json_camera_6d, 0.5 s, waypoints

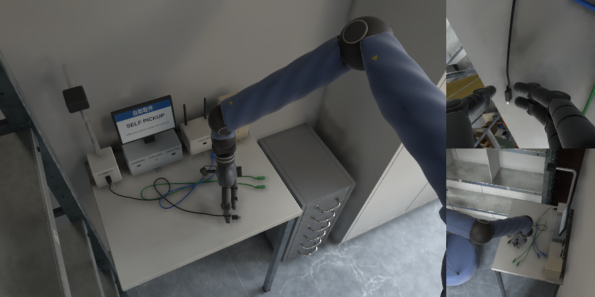R 22 195 1304, 8 87 48, 11 -49 87, 35, tips 0 -60 177, 15 -3 167, -15 0 170. Base. Camera 1166, 2 -62 -78
{"arm": {"position": [0.022, 0.195, 1.304], "rotation": [-0.991, 0.018, 0.132, 0.107, -0.488, 0.867], "gripper": 0.035, "thumb": [0.000, -0.060, 0.177], "index": [0.015, -0.003, 0.167], "middle": [-0.015, 0.000, 0.170]}, "base": [0.000, 0.000, 0.000]}

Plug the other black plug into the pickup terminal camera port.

{"arm": {"position": [0.030, 0.210, 1.313], "rotation": [-0.994, -0.036, 0.102, 0.107, -0.488, 0.866], "gripper": 0.036, "thumb": [0.000, -0.060, 0.177], "index": [0.015, -0.004, 0.167], "middle": [-0.015, 0.000, 0.171]}, "base": [0.000, 0.000, 0.000]}
